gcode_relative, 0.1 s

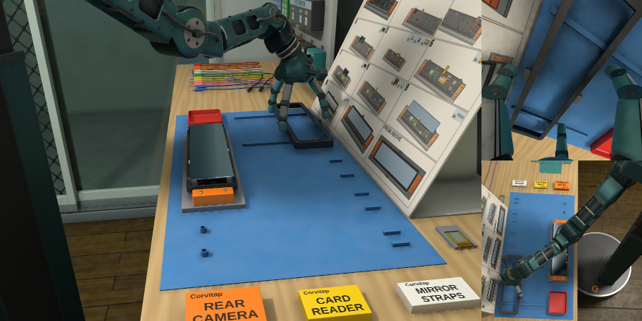R 302 555 35, 0 0 -100, -87 -50 0, 148, tips 0 -84 153, 73 42 152, -73 42 152. Base. Camera 594 -423 370, -37 83 -41, 92 40 -2

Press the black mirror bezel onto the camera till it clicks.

G91 G1 X0.3 Y0.3 Z-2.6
